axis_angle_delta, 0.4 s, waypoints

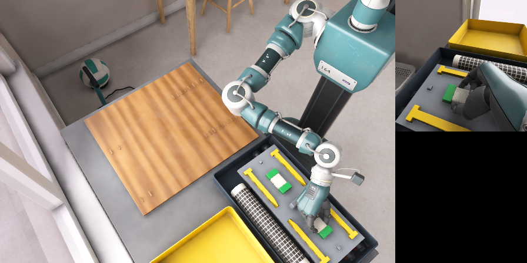R 485 269 65, 9 58 -81, 99 -15 0, 20, tips 15 22 124, 15 69 125, 7 45 63, -10 43 56, -22 41 51. Base. Camera 873 179 1005, -33 -37 -87, -71 70 -3

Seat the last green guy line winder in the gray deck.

position: 0.0 0.0 -0.1; gripper: 2.0; thumb: 0.0 -0.1 0.0; index: 0.0 0.1 0.0; middle: 0.0 0.0 0.0; ring: 0.0 0.0 0.0; little: 0.0 0.0 0.0
base: 0.0 0.0 0.0
